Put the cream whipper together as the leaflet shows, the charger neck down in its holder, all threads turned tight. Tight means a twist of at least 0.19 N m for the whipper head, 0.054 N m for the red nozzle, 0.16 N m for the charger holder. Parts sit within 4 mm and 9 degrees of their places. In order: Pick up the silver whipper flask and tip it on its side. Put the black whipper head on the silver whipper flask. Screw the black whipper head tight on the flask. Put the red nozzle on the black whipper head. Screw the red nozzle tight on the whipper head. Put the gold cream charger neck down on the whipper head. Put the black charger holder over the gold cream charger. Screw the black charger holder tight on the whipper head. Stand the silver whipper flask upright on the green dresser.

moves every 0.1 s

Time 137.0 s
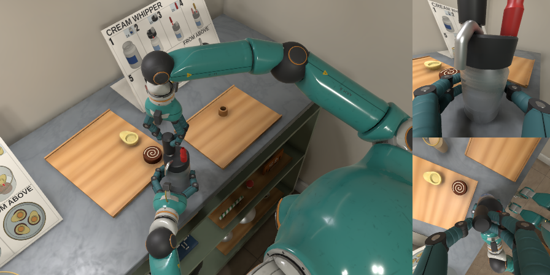C551 R477687401500600500593500463023t500479645i512519646m488518647e550637414 L480724396510520598600500490065t500544645i512462646m488462646e494744275

R500499501500560500500
R501499501500560501500
R501499500500560501500
R501499501500557500500
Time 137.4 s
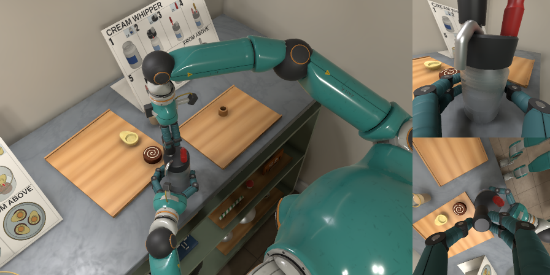C551 R478687401500600500539500408023t500479645i512519646m488518647e551634413 L480724396510520598600500490065t500544645i512462646m488462646e494744274

R500499500500549500500
R500499500500541500500t500523490i500483494m500481493
R501499500500534500500t500517493i500487496m500485495
R501499500500527500500t500519492i500486495m500484494
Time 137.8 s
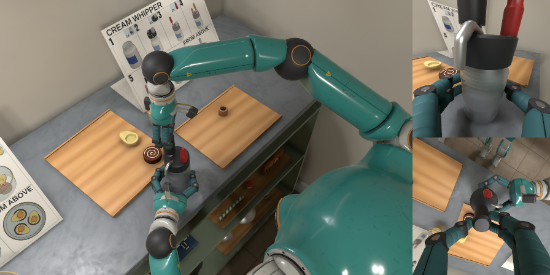C551 R478687401500600500477500403023t500479645i512519646m488519647e551632412 L480724396510520598599500490065t500544645i512462646m488462646e494744274

R500499500500521500500t500521491i500484495m500482493
R500499500500515500500t500524489i500482493m500479491
Rt500525488
hold
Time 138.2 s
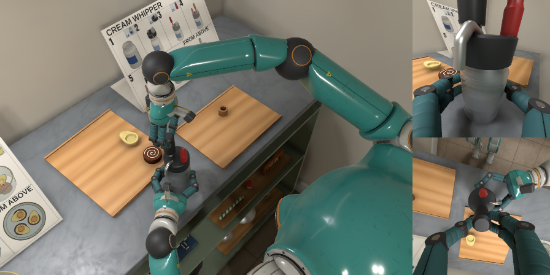C551 R478687401500600500456500410023t500480645i512519646m488519647e551632411 L480724396510520598599500489065t500544645i512462646m488462646e493744274

Ri500482493
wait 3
R500498500
hold
hold
L500500500500500500500
hold
hold
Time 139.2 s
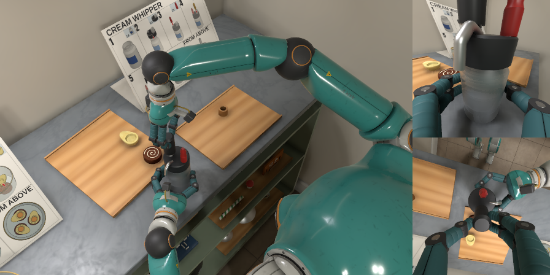C551 R478687401500600500457500410023t500480645i512519646m488519647e551632411 L480724396511520597599500489065t500544645i512462646m488462646e493743274

hold
Rt500517494i500488496m500486495 Lt500481498i500514498m500515497
Rt500504499i500497499m500496499 Lt500496500i500503500m500504500
Rt500499500i500501500m500501500 Lt500501500i500499500m500499500
Rt500498500i500502500m500502500 Lt500502500i500498500m500498500
Rt500497500i500503500m500503500 Lt500503500i500497500m500497500
Rt500496500i500505500m500506500 Lt500505500i500493500m500493500
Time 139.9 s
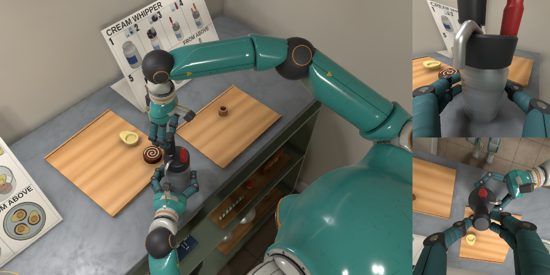C551 R478686401500600500456500410029t500476646i512522647m488521647e552631411 L480724396511520597599500489071t500547645i512459647m488460647e493744274

Rt500492500i500508500m500508500 Lt500507500i500491500m500491500
Rt500495500i500506500 Lt500503500i500493500m500493500
Lt500499500
Lt500498500i500499500
R500500500
hold
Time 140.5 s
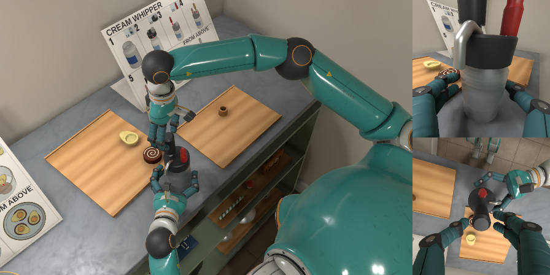C551 R478686401500600500456500410042t500470646i512529647m488529647e551631411 L480724396510520598599500489082t500550645i512451647m488451647e493744274

R500495500t500495500i500505500m500505500 L499498497500499500500t500505500i500494500m500494500
R500484500t500491500i500509500m500509500 L498496488t500508500i500492500m500492500
R503476499500500503500 L498494479
R512477498501500508500 L497492474
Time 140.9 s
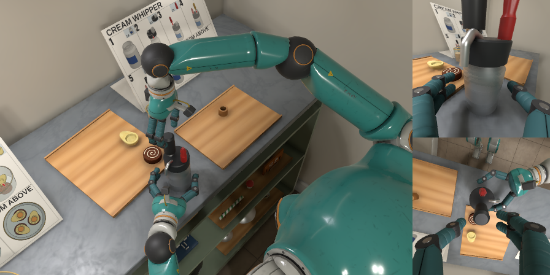C551 R478681401499600500456499410056t500463646i512536647m488536647e553629410 L479722391509520598600500490095t500557645i512445647m488445647e494742270

R520481497502500512500 L497490473
R523484497502500514500 L498489473
R527486496502500516500 L497486470
R531488495503500518500 L496483468
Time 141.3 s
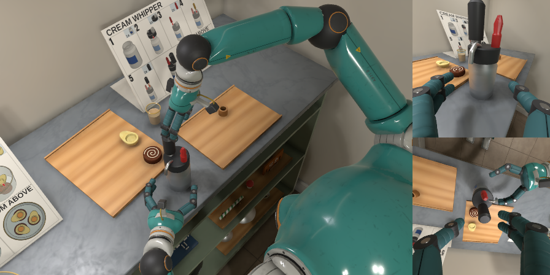C551 R486674400481598503456494410060t500461646i512537647m488538647e571616421 L478718381510520598600500490097t500558645i512444647m488444647e495737258

R530491495502500517500 L496483472
R524494496501500513500 L497487479
R514497498501500508500 L498492488
R505499499 L499497495
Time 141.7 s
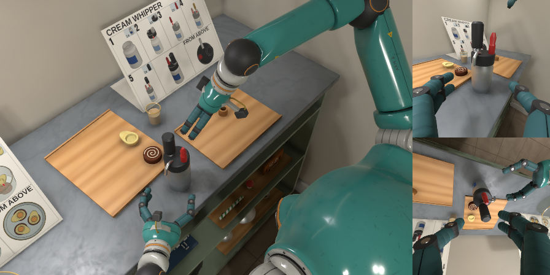C551 R497670398458591506458487410060t500461646i512537647m488538647e588609427 L477711369510520598599500490097t500558645i512444647m488444647e497732250

hold
hold
hold
hold
R500501500
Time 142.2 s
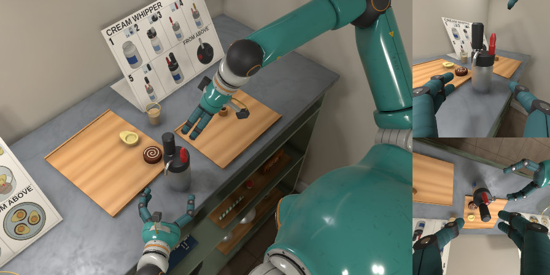C551 R497670398458591506458487410060t500461646i512537647m488538647e588609427 L477711369510520598599500490097t500558645i512444647m488444647e497732250

hold
R500501500
hold
hold
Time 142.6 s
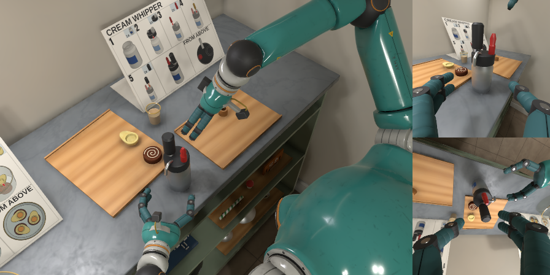C551 R497670398458591506458487410060t500461646i512537647m488538647e588609427 L477711369510520598599500490097t500558645i512444647m488444647e497732250

hold
hold
hold
hold
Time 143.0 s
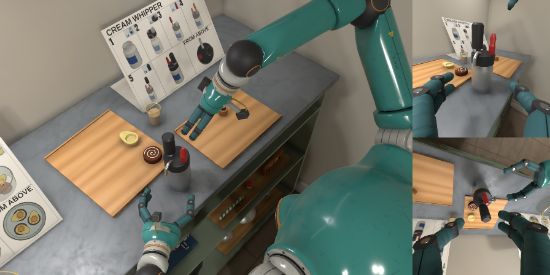C551 R497671398458591506458487410060t500461646i512537647m488538647e588609427 L477711369510520598599500490097t500558645i512444647m488444647e497732250

done
